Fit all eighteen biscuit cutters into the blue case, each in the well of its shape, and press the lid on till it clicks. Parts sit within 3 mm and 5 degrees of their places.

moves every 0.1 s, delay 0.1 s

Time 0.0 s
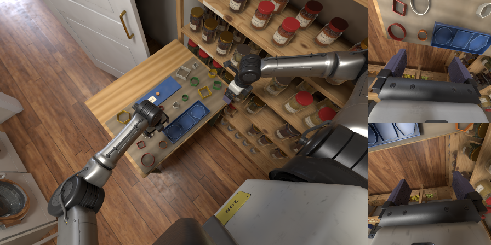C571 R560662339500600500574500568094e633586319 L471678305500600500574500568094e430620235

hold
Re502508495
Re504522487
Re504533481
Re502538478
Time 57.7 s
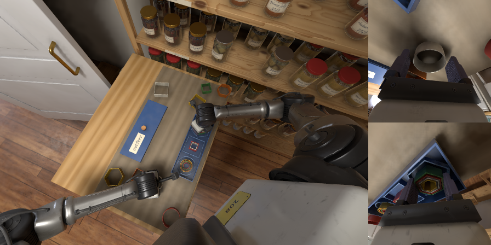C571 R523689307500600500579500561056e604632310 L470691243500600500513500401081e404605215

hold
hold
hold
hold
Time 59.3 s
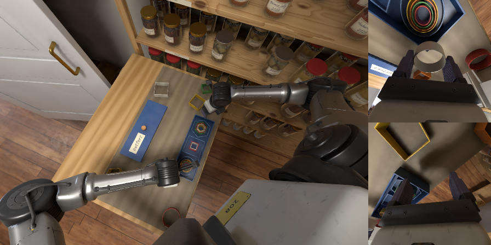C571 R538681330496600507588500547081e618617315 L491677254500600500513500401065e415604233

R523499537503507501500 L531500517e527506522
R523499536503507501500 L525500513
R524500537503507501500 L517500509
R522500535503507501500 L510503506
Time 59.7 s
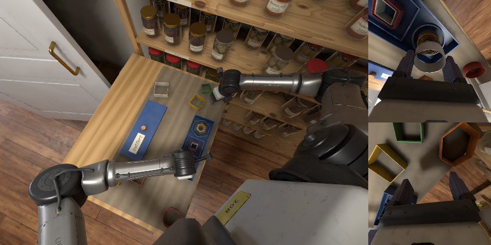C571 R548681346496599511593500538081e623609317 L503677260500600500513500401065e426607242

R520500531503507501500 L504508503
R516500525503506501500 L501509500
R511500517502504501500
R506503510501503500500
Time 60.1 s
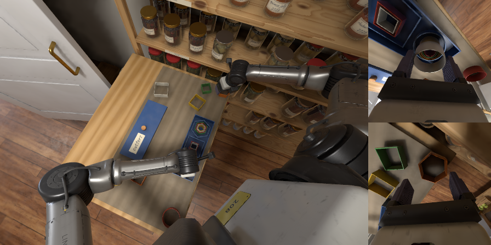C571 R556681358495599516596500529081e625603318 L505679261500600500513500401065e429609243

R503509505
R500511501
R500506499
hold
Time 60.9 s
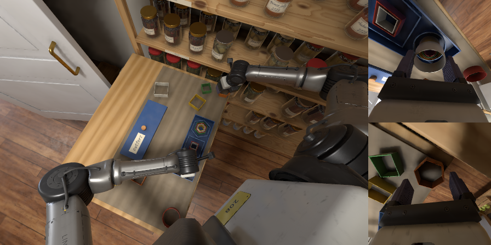C571 R557684360496599516596500527081e625605318 L505680261500600500513500401065e429609243

R500514500 L500517500
R500512500 L500524500
R500508500 L501520500
R500504500 L500511500
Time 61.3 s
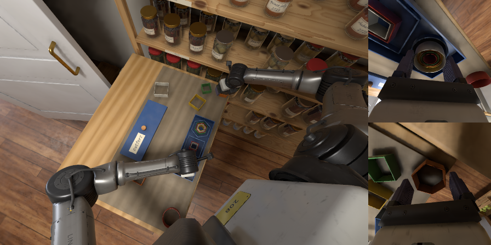C571 R557690360496599516596500527081e623608317 L505687261500600500513500401065e430613241

L500504500
hold
hold
R500500500500501500471 L500501500500500500510
L500501500500500500506
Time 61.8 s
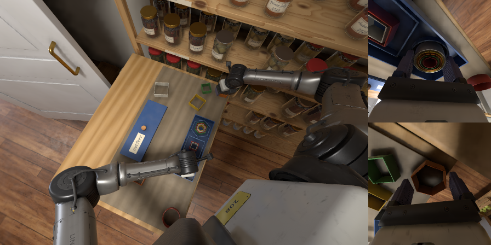C571 R557690361496599516596500527081e623609317 L505689261500600500513500401065e431614241

hold
hold
hold
hold
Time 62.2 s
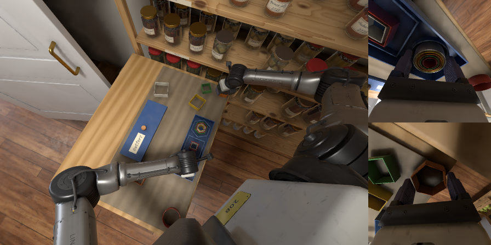C571 R557690361496599516597500526068e623609317 L505689261500600500513500401071e431614241

hold
hold
R500495500 L500492500
R500485500 L500479500
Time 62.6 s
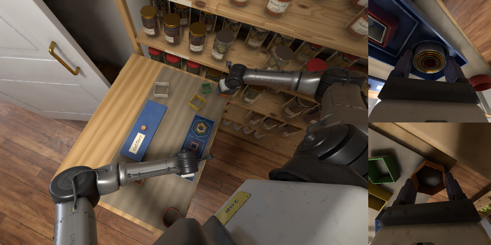C571 R557690361496599516597500526065e623609317 L505689261500600500513500401071e431615241

R498476496500498500500 L494477500500496500500
R493472488500495500500 L483485498500490500500
R486475477500494500500 L470494495500486500519e475492483
R480483468500493501500 L460499493500485500500
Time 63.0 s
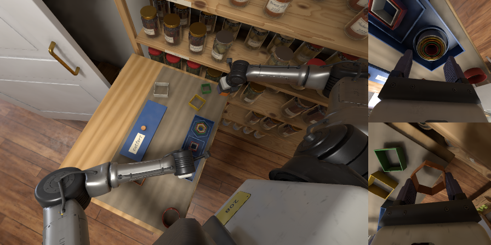C571 R555680357495599516595500530065e625603319 L500681261500600500523500403071e427611240

R477491463500493500500 L453501493500484500500
R476497461500493500500 L450501492499484500500
R476500461500493500500 L448500492499484500500
R477500462499493500500 L449500492500485500500
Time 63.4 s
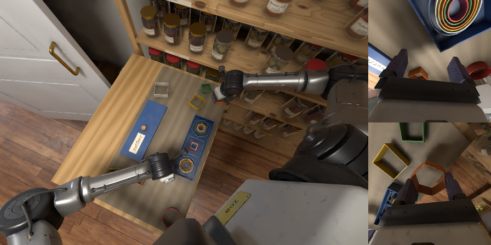C571 R546677341493598516592500540065e625605318 L480682258500600500545500411090e412608227

R477500463499493500500 L450500492500485500500
R477500463500493500500 L449500493500484500500e475485465
R476500462500493500500 L448500493500484501500
R476500462500493500500 L448500492500485501500
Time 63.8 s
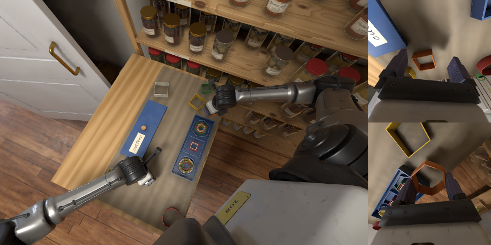C571 R536676325492598515587500550065e621614315 L458681254500600500565500424090e400602211

R478500463500493500500 L449500492500485500500
R480501467500493500500 L449500492500484500500
R484500474500494500500 L453500493500484500500
R489500482499496500500 L458500494500485500500
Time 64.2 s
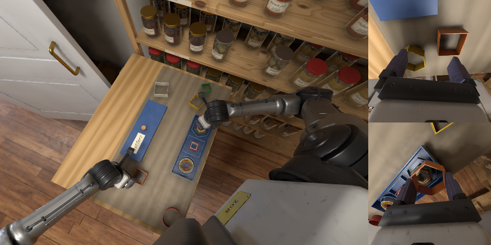C571 R527676310490598514581500558065e613625311 L436681251500600500581500441090e393596195

R494503490499497500500 L467500496500487500500e495492483
R498508495 L478500497500489500500e497494489
R500509499 L487503498500493501500e499499495
L495510499e501504499
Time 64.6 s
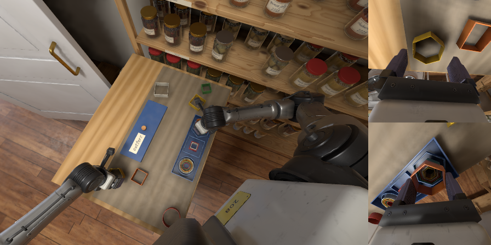C571 R524679306489599513579500561065e610629309 L423681249500600500590500457090e391593187

R500501500 L499511500e502506502
Le501503501
hold
hold
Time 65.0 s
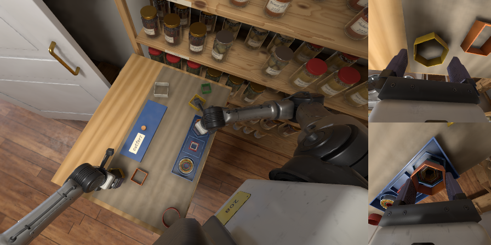C571 R524679306489599513579500561065e610630309 L422684249500600500590500457090e391595187

hold
hold
R500503500 L501506500
R500508500 L501512500
R500517500500499500500 L501514500
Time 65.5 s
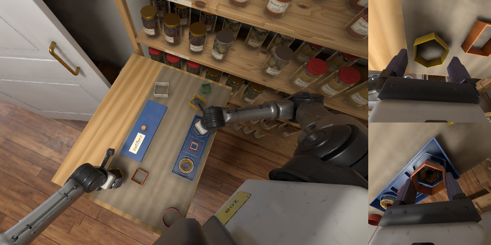C571 R524680306489599513579500561065e610630309 L423686249500600500590500457090e391595187

R500524500 L500512499
R500520500 L500508499
R500511500 L500504500
R500504500 L500502501
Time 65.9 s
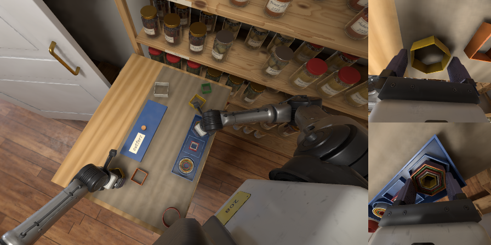C571 R524688306489599513579500562065e610632307 L423690248500600500590500457090e392598188

hold
hold
R500501500500500500510 L500499500500500500471
R500501500500500500506
hold
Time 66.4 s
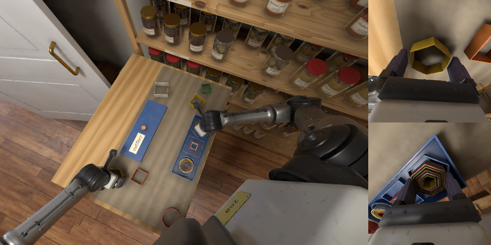C571 R524689306490599513579500562065e610632306 L423691249500600500590500457090e393599188

hold
hold
hold
hold
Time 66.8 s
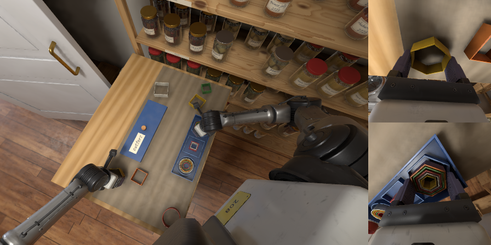C571 R524689306490599513579500562071e610632306 L423691249500600500590500457074e393599188

hold
R500497500 L500498500
R500486500 L500490500
R500476502500501500500 L501480501
R501480512499504500500 L508473505
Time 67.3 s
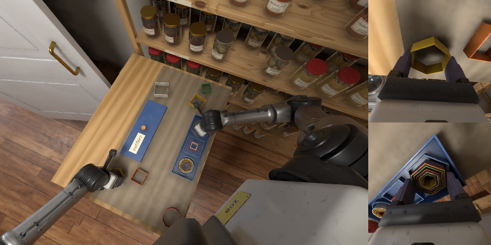C571 R524686306490599513579500562071e610631307 L423689249500600500590500457074e392598188

R503490523498508499492 L517473510e498489511
R505497535497510498500 L529479517e502495522
R506500543497510498500 L538487522500499500500e507503531
R507500548497510498500 L544494525
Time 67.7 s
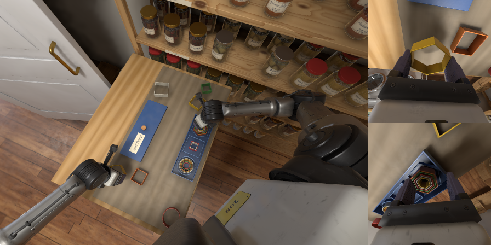C571 R525681315492599511584500554065e610628311 L430678253499600500590500457074e391594192

R508500549497509498500 L545499526
R508500549497509498500 L545500526
R507500549497510499500 L545500526500499499500
R507500549497510499500 L545500525e523512539
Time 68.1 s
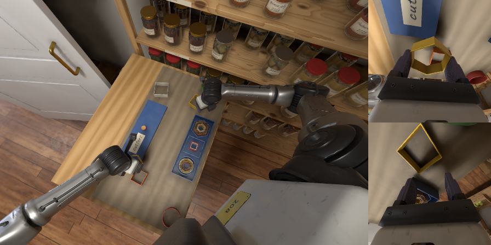C571 R528681335497600507591500541063e609624316 L449677264499600500591500458074e398599208

R507500548497510499500 L545500525e526510540
R507499544497510499500 L544500526501500500500
R506500538497509499500 L545500526501499500500
R504500527497507499500 L546500525
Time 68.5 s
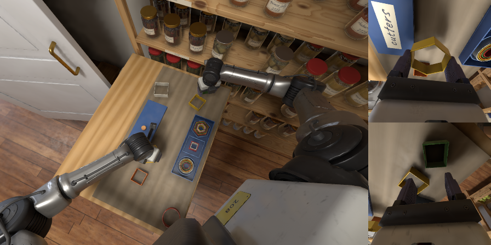C571 R531681356499600503596500527063e605622320 L468677275500600500591500459074e409604225

R502501517498506499500 L545499525
R501507509 L545500525e537506532
R501511503 L545500525500499500500
R501509500 L545500526
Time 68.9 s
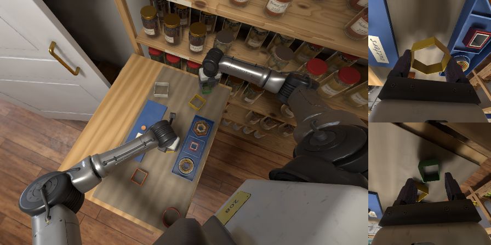C571 R532682365500600499598500518063e601623322 L488677286500600500592500460074e424609239

L545500525
L545500525
L544499526501499500500
L540499523e543499518
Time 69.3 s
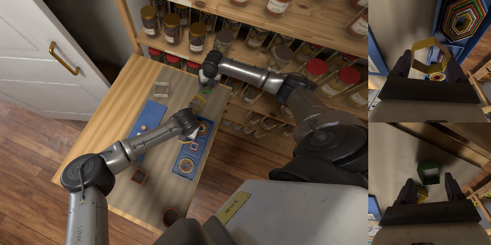C571 R533685365500600500598500518063e600624322 L507677297500600500592500461074e443611250

L533500519e537497514
L523500514
L515501508500499500500
L507505504
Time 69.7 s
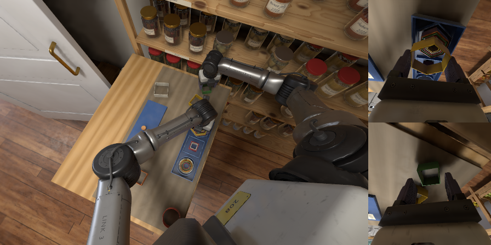C571 R533685365500600500598500518063e600624322 L522677306500600500592500462074e459611256

L503509502500500500500
L500507500
hold
hold
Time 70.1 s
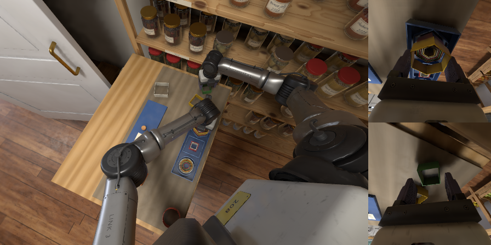C571 R533685365500600500598500518063e600624322 L524680307500600500593500462074e463612256

hold
R500506500500501500500 L500503500
R500512501 L500508500
R500514500 L500518500
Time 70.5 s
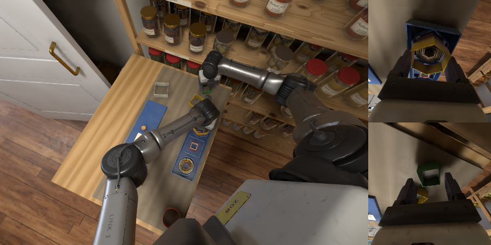C571 R532686365500600500598500518063e600624321 L523681307500600500593500462074e463613256

R500512500 L500524500
R501508500 L500519500
R500504500 L500510500
L500504500
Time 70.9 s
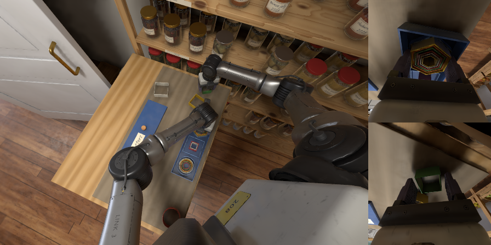C571 R533691365500600500598500518063e598626321 L523689307500600500593500462074e466616255

hold
L500501500
R500500500500500500471 L500501500500500500510
L500501500500500500505
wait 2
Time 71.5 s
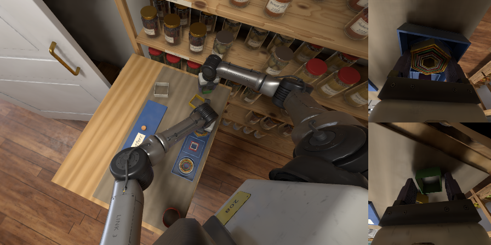C571 R532691365500600500598500518063e598626320 L524689307500600500592500462074e467617255

hold
hold
hold
hold
R500494500 L500493500
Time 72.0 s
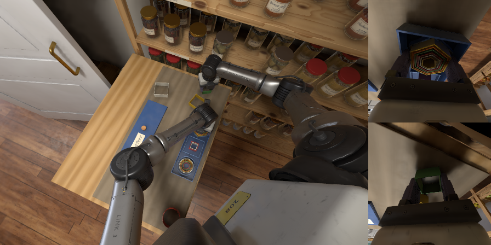C571 R532691365500600500598500518047e598626320 L524689307500600500592500462079e467617254

R500484500 L500480500
R500476498500499500500 L495476497e482488504
R499472494500497500500e510487507 L487485490e475492500
R496475484500493500500 L477495481500501500493e467497493
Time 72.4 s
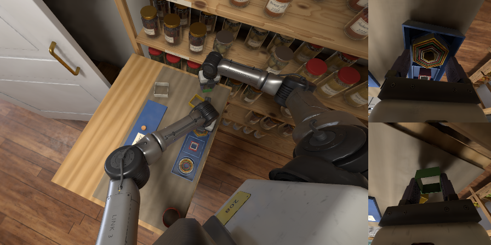C571 R532685365500600500598500518047e600624321 L523683306500600500593500462079e463614256

R493483472500489500500 L469499475
R491492462499486500500 L463500471500501500500
R490497456499485500500 L461500469499501500500
R489500454500485500500 L461500469499502500500
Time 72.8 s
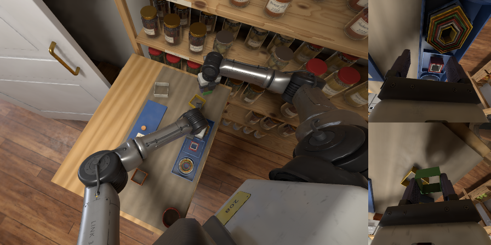C571 R530677354500600500595500533047e604620322 L510681296500600501592500461079e446613250

R489500454500485500500 L461501469e458495477
R489500454499485500500 L460501468500501500500e459493476
R489500454499484500500 L460500469
R489501454500485500500 L461500469499501500500
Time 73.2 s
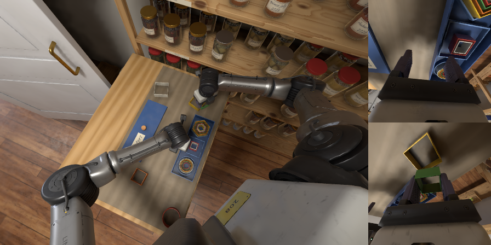C571 R526676334500600500585500553047e606623319 L494681283500600500591500459072e428611240

R489500454500485500500 L461501469499502500500
R489500454499485500500 L461501468
R489500454499485500500 L460500468e468488466
R489500453500485500500 L460500469500501500500
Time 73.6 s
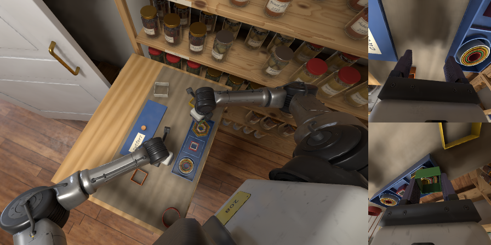C571 R521676314500600500570500571047e603628316 L477681269500600500590500457072e412609226

R489500454500485500500 L461500470
R490500457500485500500 L464500471500501500500
R491500461500485500500 L468500473
R493500470500487500500 L474500480500501500500
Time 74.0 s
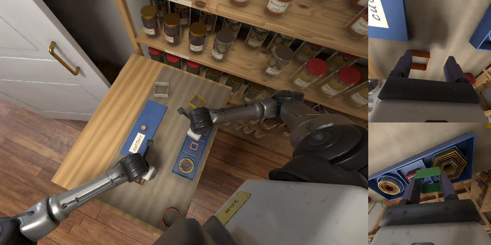C571 R516676294500600500553500585047e596635312 L460681256500600500590500456072e400603210

R495500479499490500500 L482500487e491490484
R497503488499493500500 L490504493499501500500
R500508496 L496510497
R501509499 L499511499
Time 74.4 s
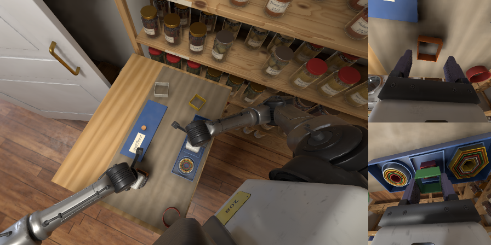C571 R514677284500600499538501592047e592638310 L452682249500600500589500455072e396600201

hold
L500501500
R499500501
hold
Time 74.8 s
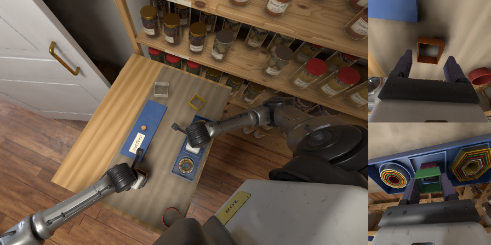C571 R514679284500600499538501593047e592639309 L451685249500600500589500455072e396601201

R500500500
hold
L501500500
hold
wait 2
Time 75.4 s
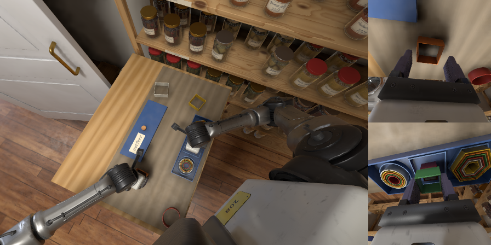C571 R514679284500600499538501592047e592639309 L452685249500600500589500455072e396601201

R500503500 L500506500
R500508500501499500500 L500512501500499500500
R500518500 L501514501
R500524500500499500500 L500512500
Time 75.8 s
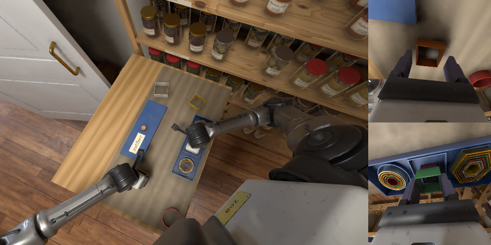C571 R514682284500600500537500593047e592639309 L452688249500600500590499456072e397603201

R500519500 L500508499
R500511500 L500504500
hold
hold
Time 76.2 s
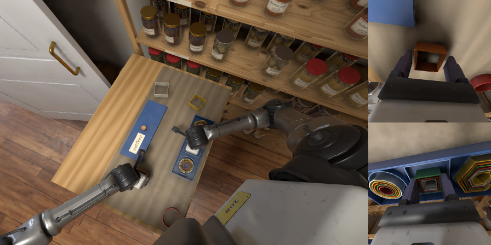C571 R514689284500600500537500593047e593640307 L452691249500600500590500455072e398605202

hold
R500500500500500500510 L500500500500500500471
R500500500500500500506
hold
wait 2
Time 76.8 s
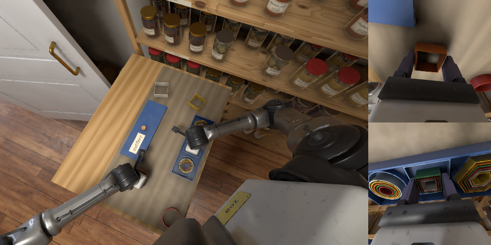C571 R514689284500600500537500593053e593640307 L452691249500600500590500455058e398605202

hold
R500498500 L500498500
R500487500 L500489500
R501476502500501500500 L501479501
